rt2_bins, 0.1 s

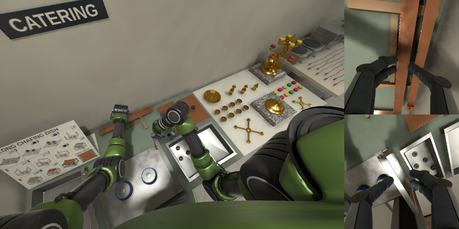R 378 -47 268, 1 -3 -100, -12 -99 3, 31, tips 0 -25 145, 12 24 147, -12 24 146. L 663 179 53, 0 0 -100, 96 28 0, 18, tips 0 20 144, 12 -15 146, -12 -15 146. Base. Camera 102 -17 930, 51 -13 -85, -25 -97 0

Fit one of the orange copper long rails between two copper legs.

0 128 128 128 128 128 128 191 128 128 128 128 128 128 128 128 128 128 128 128 128 128 128 249 128 128 128 128 128 128 128 128 128 128 128 128
